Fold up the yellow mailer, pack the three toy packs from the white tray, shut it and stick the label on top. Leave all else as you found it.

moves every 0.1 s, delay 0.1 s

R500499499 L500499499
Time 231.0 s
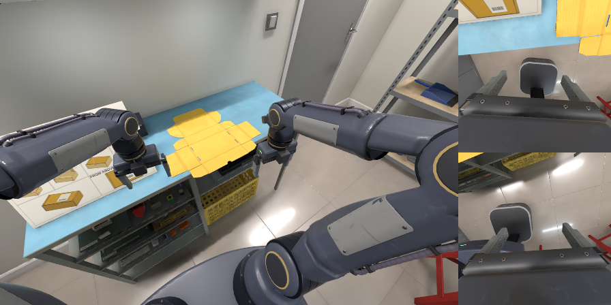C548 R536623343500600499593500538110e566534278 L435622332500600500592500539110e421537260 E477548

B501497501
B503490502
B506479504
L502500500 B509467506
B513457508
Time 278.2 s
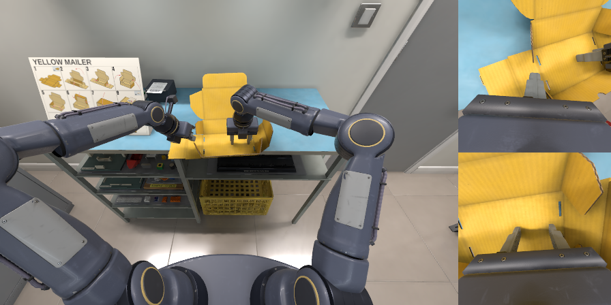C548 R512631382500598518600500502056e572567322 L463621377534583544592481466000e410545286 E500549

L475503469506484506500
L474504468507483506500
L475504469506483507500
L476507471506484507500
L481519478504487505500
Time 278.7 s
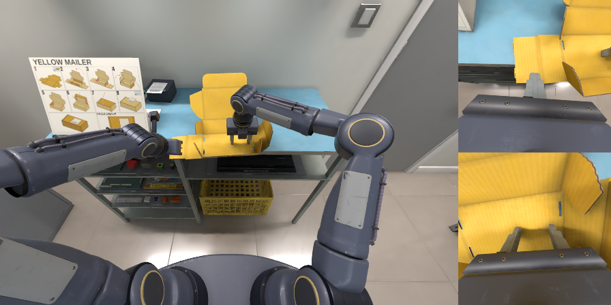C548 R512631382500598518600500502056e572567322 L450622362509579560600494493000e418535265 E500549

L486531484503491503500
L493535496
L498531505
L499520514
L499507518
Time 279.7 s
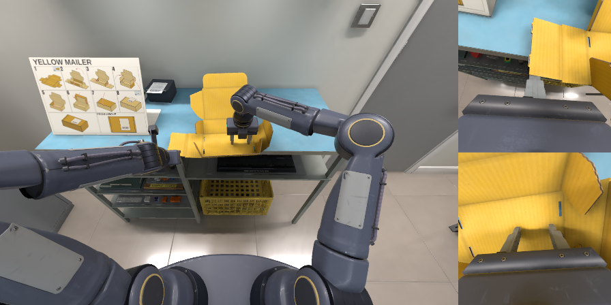C548 R512631382500598518600500501056e572567322 L445629362496577564600500507000e419536270 E500549

L532466503
R500507498 L537471503
L540477503
L543485503
L545491503
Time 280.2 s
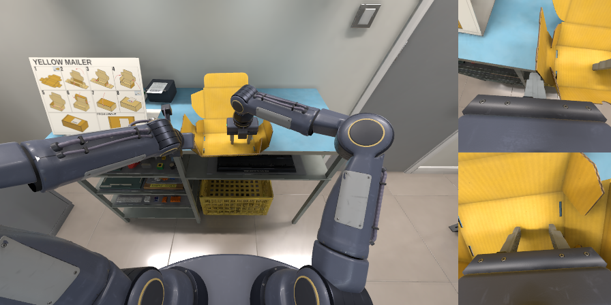C548 R512631382500598518600500501056e572567322 L460613364496576564600500507000e421535270 E500549

L544498503e510505532
L540501503500500500522
L532492506
L524482509500501499540
L513489507501501499540
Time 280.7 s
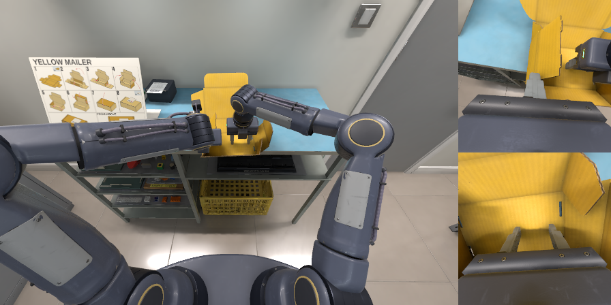C548 R512631382500598518600500501056e572567322 L480611366495577564600501507000e426537283 E500549

L504505504501501499540
L498517500501500500540
L495520499500500500540
L496521499500500500540
L498521499500501500538
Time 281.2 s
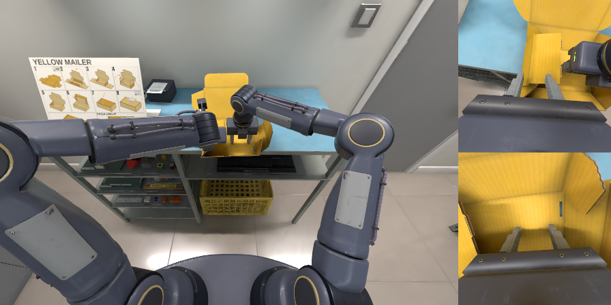C548 R512631382500598518600500501056e572567322 L481614368495577564600500507057e428538287 E500549

L497519499
L494517499500500500500
hold
L496504499
hold
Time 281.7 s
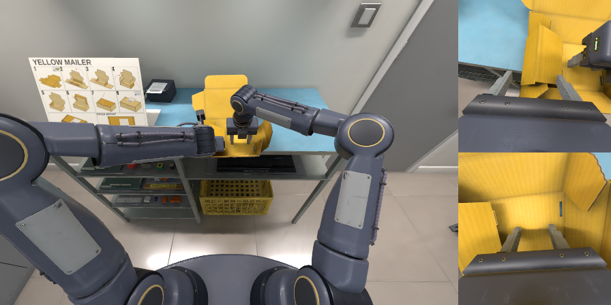C548 R512631382500598518600500501056e572567322 L480621368496576565600499506088e428539288 E500549

hold
hold
L496485499499500501482
L493469499497500501500
L492456499495500500500
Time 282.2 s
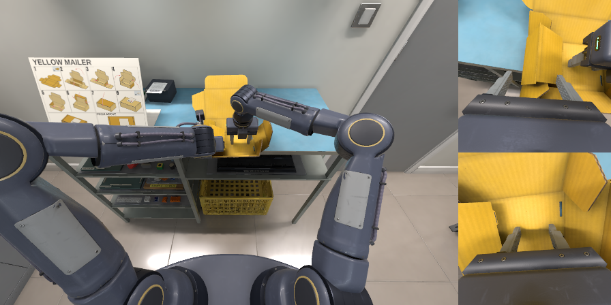C548 R512631382500598518600500501056e572567322 L480620367496577564600500506088e427538287 E500549

L492451499493500500500
L493452500492501500500
L493460500491504501500
L496477501492509504500
L499491501494514506500
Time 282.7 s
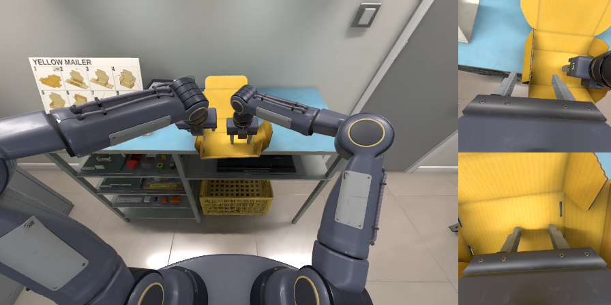C548 R512631382500598518600500501056e572567322 L476597368497584554600501504070e424537280 E500549

L500499501495517507500
L499499500495517507500
L500499500496517507500
L500500500496517507500
L500500501495518507500e496506512
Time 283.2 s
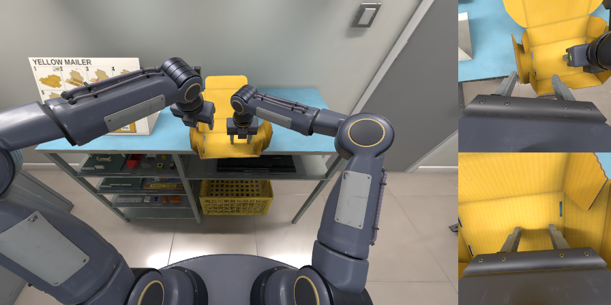C548 R512631382500598518600500501056e572567322 L475595368501589546596511476070e423538283 E500549

L500500501495517507500
L500500501495517507500
L500500501496517507500
L500500501496517507500
L500500501495517507500
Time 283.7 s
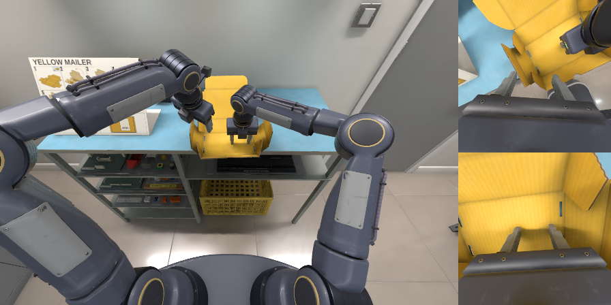C548 R512631382500598518600500501056e572567322 L475595369503593537582519447070e422540288 E500549

L500500501495517507500
L500500501495517507500
L500500501496517507500
L500501501495517507540
L500500501495517506500
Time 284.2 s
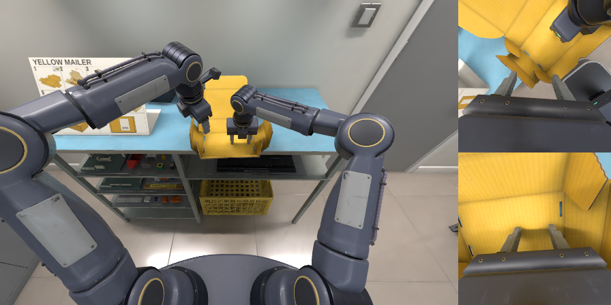C548 R512631382500598518600500501056e572567322 L475595370501596529559522423070e423543294 E500549

L500500501495517506500
L500500501496517507500
L500501501496517507500
L500500501496517507500
L500500501495516507500
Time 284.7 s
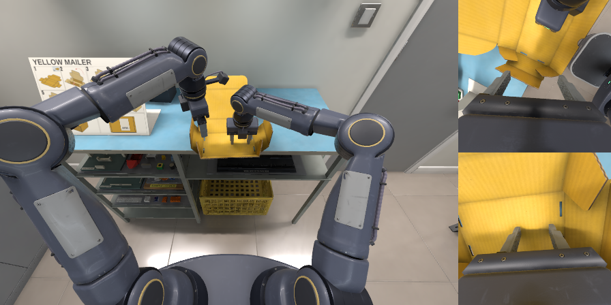C548 R512631382500598518600500501056e572567322 L475596371497598521530520407103e425546300 E500549

L501500500496514506500
L501500500497512505500
hold
L500500500
L499500499500500500500
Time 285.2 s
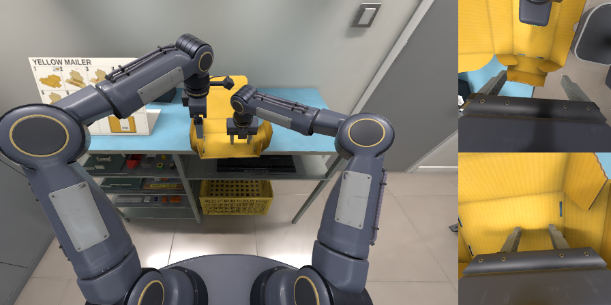C548 R512631382500598518600500501056e572567322 L475596371492598516507516402110e428548304 E500549

hold
L500500501
L498504510498501499500
L495510520496502497500e502516521
L491515530494502495500
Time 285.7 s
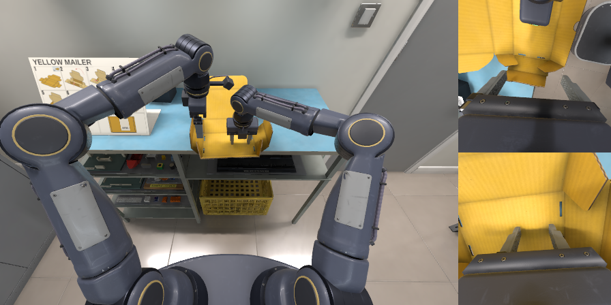C548 R512631382500598518600500501056e572567322 L475597373493599515506515401110e428549306 E500549

L490519535493502495500
L491525535492502496500
L493530529492501498500
L495533519494500499500
L497531507495500500500
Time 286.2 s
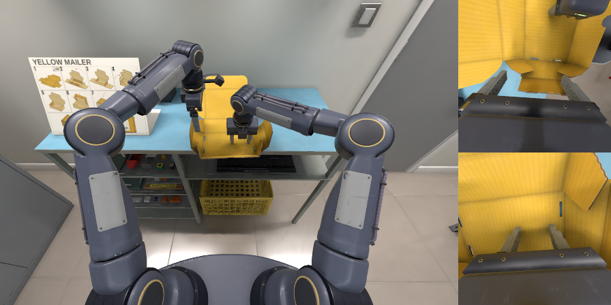C548 R512631382500598518600500501056e572567321 L471608389500600501504501400110e433563321 E500549

L499518497495499500500
L502503490494498500500
L503493482492500500500
L503492475489503500500
L505496471491506500500
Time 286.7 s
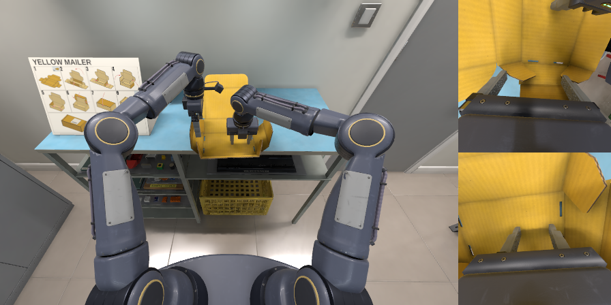C548 R512631382500598518600500501056e572567321 L470615388500600490505490401110e435567324 E500549

L505501470494507500500
L504504470496506500500e483494491
L503505474499503500500
L502507483505502499500
L501509491511501499500
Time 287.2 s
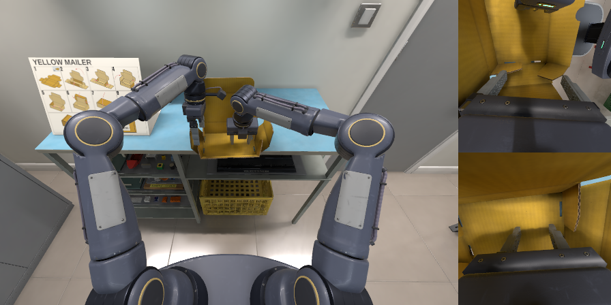C548 R512631382500598518600500501056e572567322 L472615374499599484496484401110e427562318 E500549

L500507496509501499500
L500504500504500500500
L501501510502498500500
L501501519503496500500
L501502516503497500476
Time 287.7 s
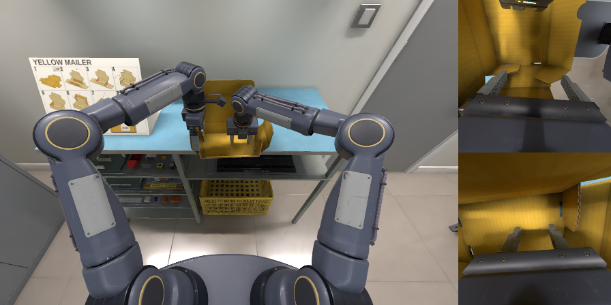C548 R512631382500598518600500501056e572567322 L472616374500600495496495400110e424559315 E500549

L499505508
L499506502
hold
hold
hold
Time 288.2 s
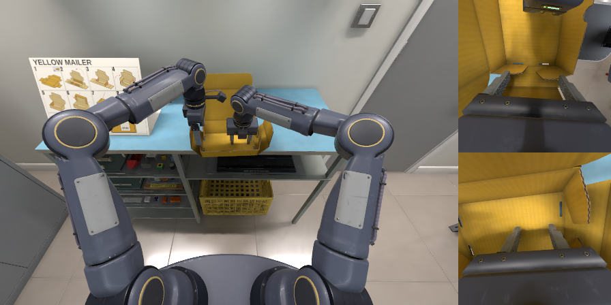C548 R512631382500598518600500501056e572567322 L472615378500600498499498400090e426560317 E500549

L501505501500498500474
L503507503499497500500
L503508504499496500467
L503508505
L502507503
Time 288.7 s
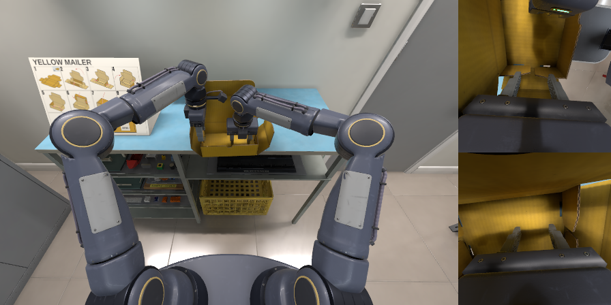C548 R512631382500598518600500501056e572567322 L473617379500600497502497400047e427561318 E500549

L502507500
hold
L501506500499500500500
hold
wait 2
R500491496500499500500
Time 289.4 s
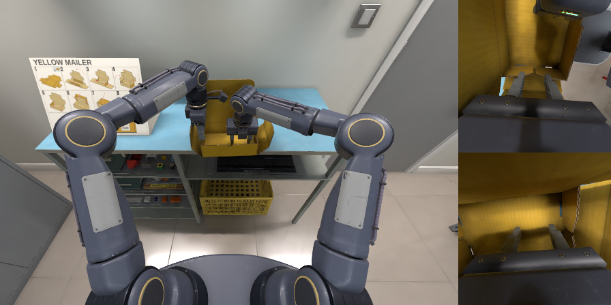C548 R512631382500598518600500501056e572567322 L474618380500600497504497400039e428562319 E500549

R500474494502498500500
R500455490505498500500
R502450484506498500500e508477478
R505457472510499501500e518473467 L501506499
R511469460515500501500e527468452
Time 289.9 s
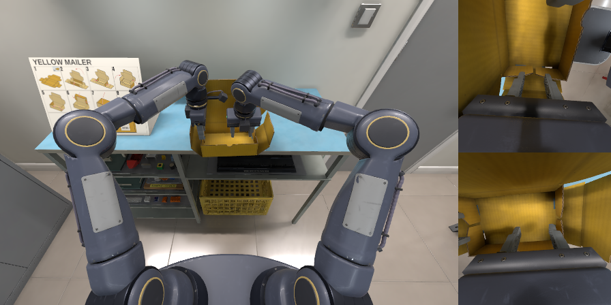C548 R512614377499597525600500504056e573559315 L474618380500600497504497400039e428562318 E500549

R518481454517500501500
R527489457516500501500
R539495472509500500500
R550497486503500500500
R556498498e512490452
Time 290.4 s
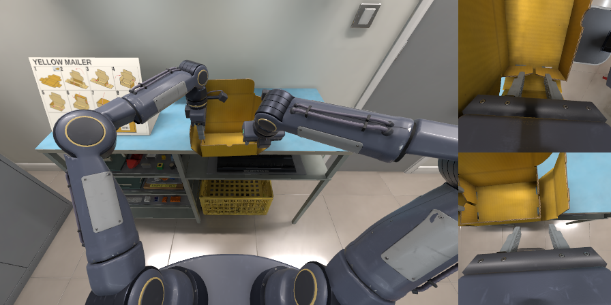C548 R526607359498588547600500504056e586543285 L474617380500600498504498400039e428562319 E500549

R558498502e506491458
R556498506e501493468
R554498512e502497480
R535498526
R511497538
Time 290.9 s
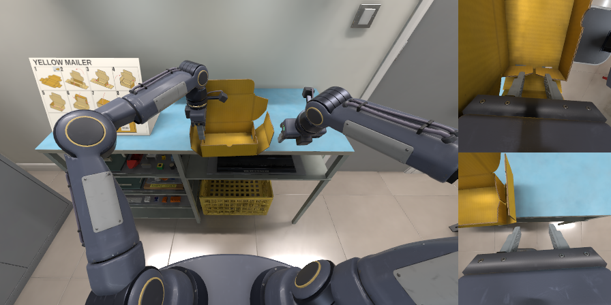C548 R554606362498588547600501504056e589539266 L473618381500600498504498400039e428562319 E500549

R485498530
R469497511
R461496500
R460496499500500499500
R464497503495500500500e491511535
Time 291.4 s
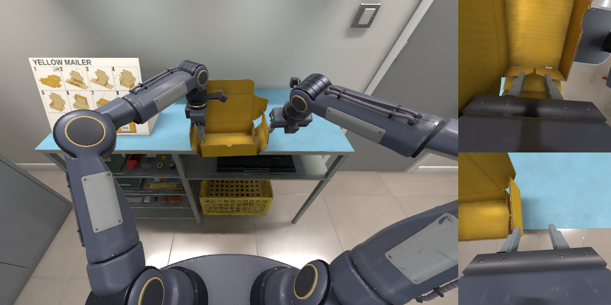C548 R543605372498589547600500504056e592545281 L474618380500600498504498400039e428562319 E500549

R467499507489500500500
R471506510485500500500
R474513510485500499500
R479518510487500499500
R484521510488500499500
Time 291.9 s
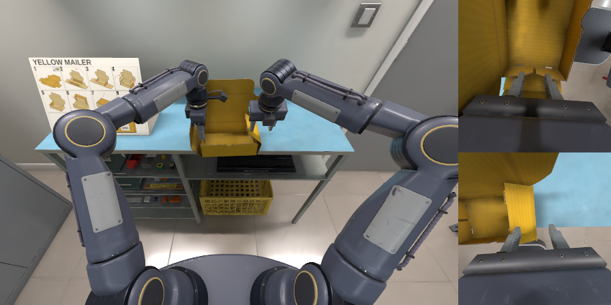C548 R528607376499596527600500504056e584552302 L474617380500600498504498400039e428562318 E500549

R489521509489500500500
R491521508491500500500
R493521506493500499500
R494521503495500499500
R498520502497500500500
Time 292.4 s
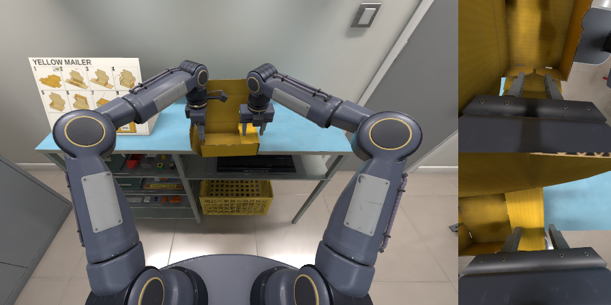C548 R522618380500599510600500505056e576561316 L474617380500600498504498400039e428562318 E500549

R502517500e505509505
R506515500
R507513499
R506511500
R505509500
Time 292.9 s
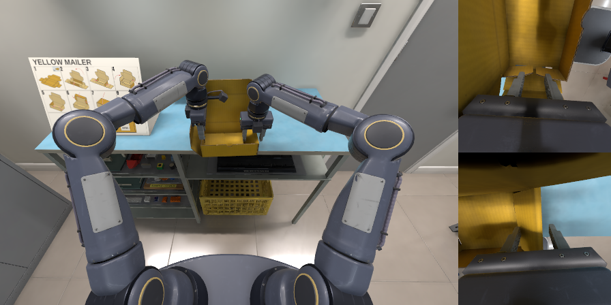C548 R524626380499600508600501505056e578565318 L474617380500600498504498400039e428562318 E500549

R504506499
hold
hold
R500499500500500499460
R500499500500500499460
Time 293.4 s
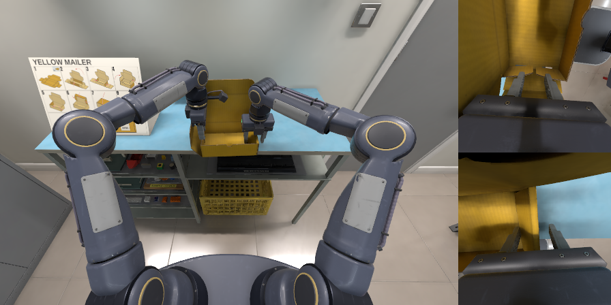C548 R525628380499600508600500505056e579565318 L474617380500600498504498400039e428562318 E500549

R500500500500500500460
hold
hold
R501499499501500500460
hold
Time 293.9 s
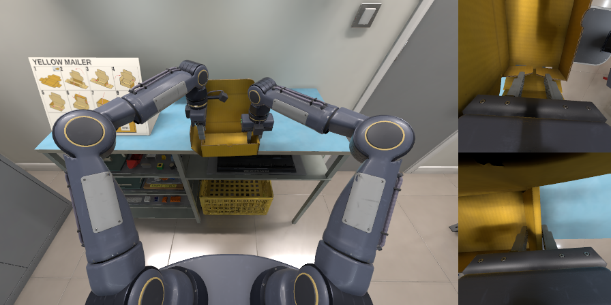C548 R525628380499600508600501504023e579565318 L474617380500600498504498400039e428562318 E500549

R501500499500500499500
hold
hold
hold
hold
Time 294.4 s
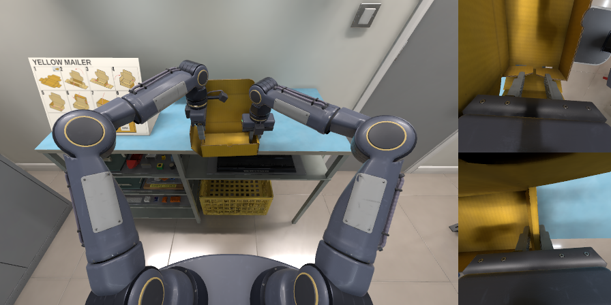C548 R525628380498600508600501504017e579565318 L474617380500600498504498400039e427562318 E500549

hold
hold
hold
hold
L499494496499498499500
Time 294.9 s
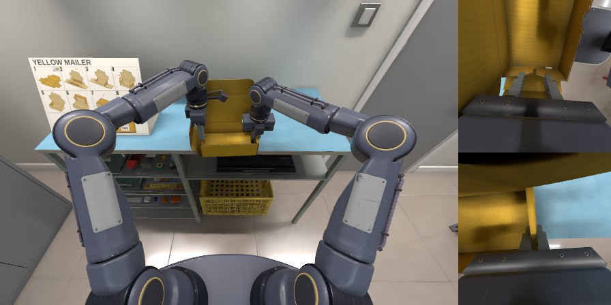C548 R526628380500600508600500504009e579565318 L474617380500600498504498400039e427562318 E500549

L499483494500496499500
L500475492502490498500
L502475492504485497500
L502477492504483496500
L502477492505482496500
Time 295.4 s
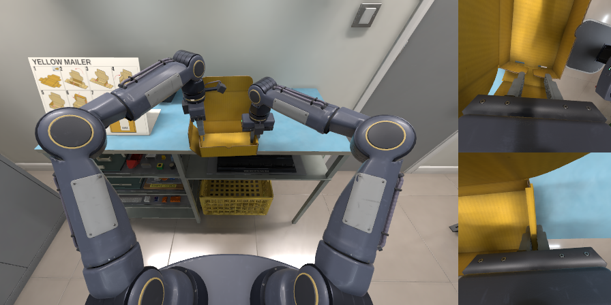C548 R525627380500600508600500504009e579565318 L474608377504600501520501402039e427557314 E500549

L502477493505482496500
L501478492505482496500
L498481493505483496500
L494484493505483496500e490490483
L491488493505482496500
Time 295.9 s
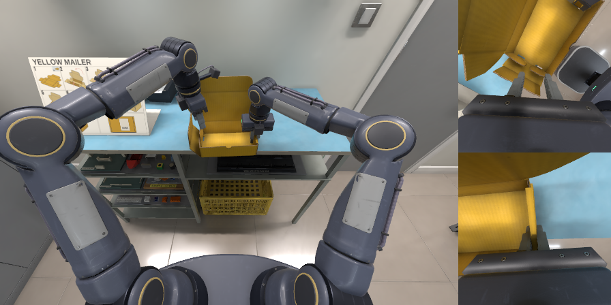C548 R525627380500600508600500504009e579565318 L474598374508599512549507413039e424550304 E500549

L487491493505482496500
L483494494505482496500
L480497495505482496517
L479499494505482496500
L478499494505483496500
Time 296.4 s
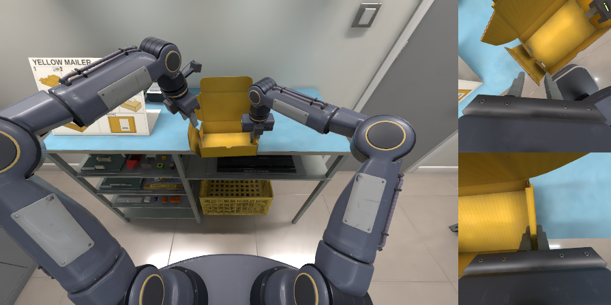C548 R525628380500600508600500504009e579565318 L466595371510597524575509435039e419544293 E500549

L477499494505483496500
L477499494505482496500
L478499494504482496500
L478500495504482496500
L479502495505482496500
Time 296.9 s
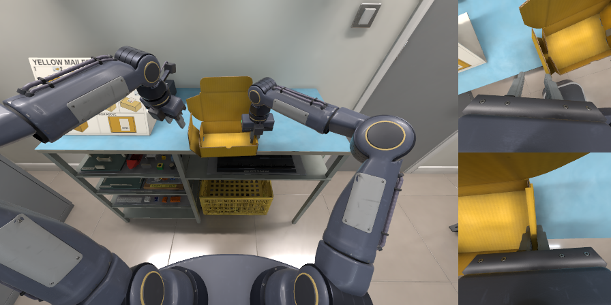C548 R525628380500600508600500504009e579565318 L455595369507593535592507462043e416540279 E500549

L483504495505483496500
L487509496505483496500
L493515497505483496500
L497519497505483497500
L502517498504485497500
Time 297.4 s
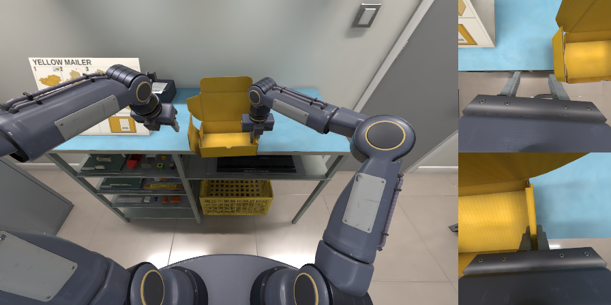C548 R525628380500600508600500504009e579565318 L448600367501590544600502493056e417537270 E500549

L513511500503491498500
L526505501501496499500
L532501502
L533499503499500500500
L532499506494501500500
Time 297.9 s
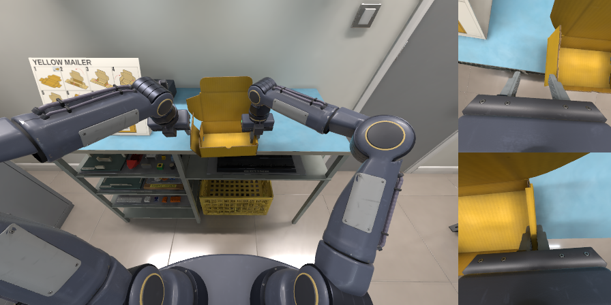C548 R525628380500600508600500504009e579565318 L458604368498588547600500505056e418537274 E500549

L531500510489500500500e507514544
L527506512486500499500
L523512512486500499500
L518517511487500499500
L515520511488500499500
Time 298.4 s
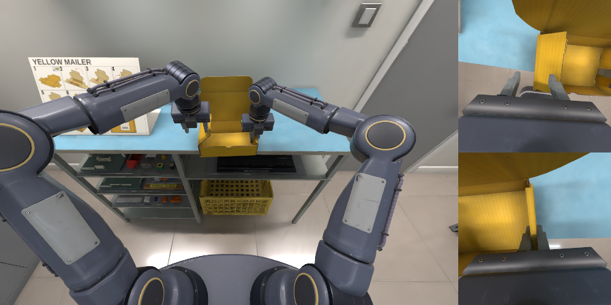C548 R525627380500600508600500504009e579565318 L472607373499596528600500505056e423543294 E500549

R500500499 L511521510489500500500
L508520509490500500500
L507521506492500500500
L505521504495500499500
L502520501
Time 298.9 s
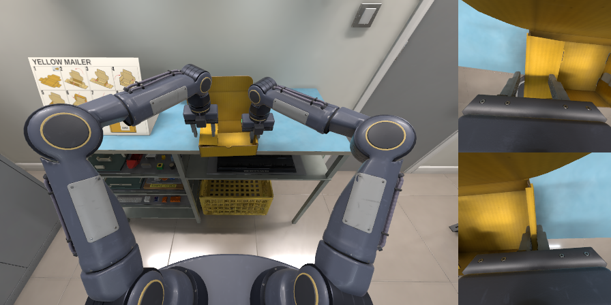C548 R525627380500600508600500504009e579565318 L477617378499599510600500504056e429552309 E500549

L497517500
L494514499
L493513498500500501500
L494511499
L495509499
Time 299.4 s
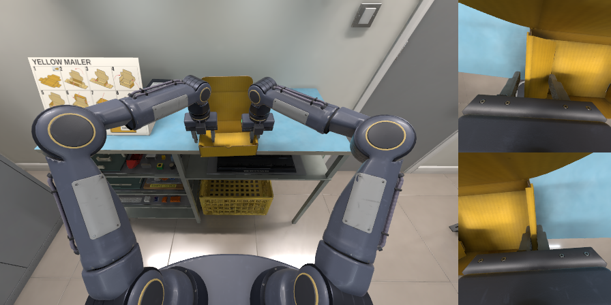C548 R525627380500600508600500504009e578565318 L475626378500600509600500504056e428554311 E500549

L496505499
hold
hold
L500500499500500500460
L500500499500500500460
L500500499500500500460
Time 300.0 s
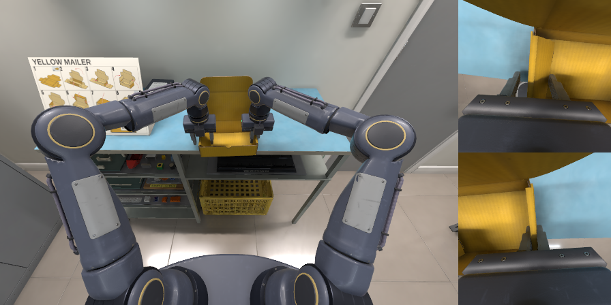C548 R525627380500600508600500504009e578565318 L474627378500600509600500504056e427555311 E500549

hold
L499499499500500500460
L499499499500500500473
hold
hold
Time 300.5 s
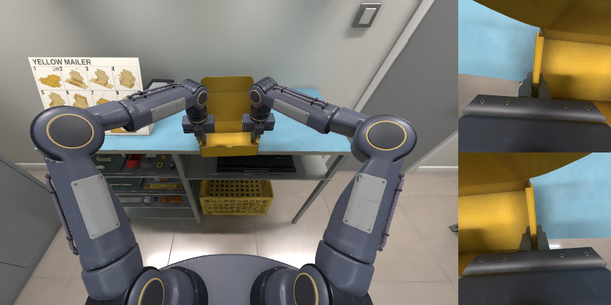C548 R526627380500600508600500504009e579565318 L473628378500600509600500505009e427555311 E500549

hold
hold
R494500506500501501505 L501499508500502499505
R491500513500502501500 L497499517500503499500
R488500517500503500500 L495499522500503499500e502514514
R488500516500503501500 L495499521500503499500e502514514
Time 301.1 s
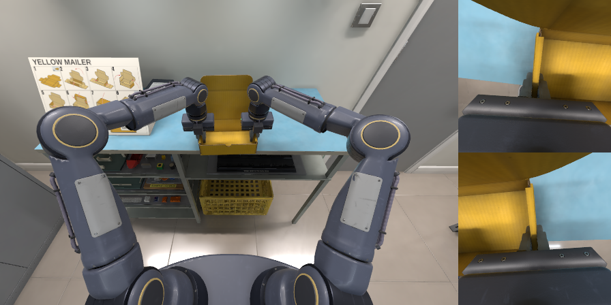C548 R524627384500600508600499502009e575567321 L471627383499600509600501502009e428558315 E500549

R489500515 L495499520501503499500e503513513
R490501513500502501500 L496499518500503499500
R492505508 L499503511
R495510503 L502508504
R497513500 L503512500
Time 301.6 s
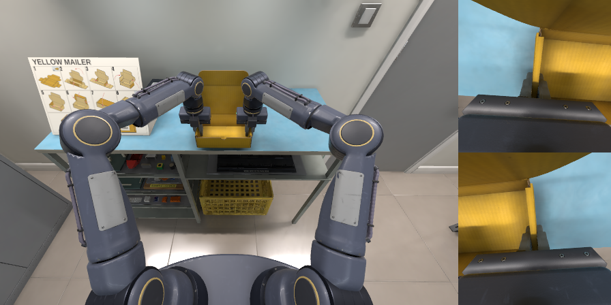C548 R521628390501600508600499498009e570570324 L468628391500600509600500499009e429562319 E500549

R497516500 L503515500
R496514500500499501505
L503511500500500499505
R496505500 L503506500
R497502499499499501516 L503503499500500499516
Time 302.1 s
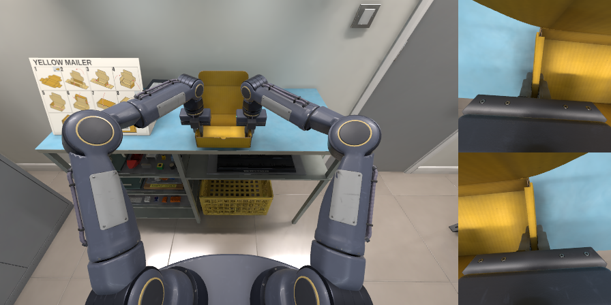C548 R521630391501600509600499498010e570570325 L468630392499600509600501499009e429563320 E500549

L503502499
R500497499
hold
R500496499 L500496499
R500486498501500500500 L500486499
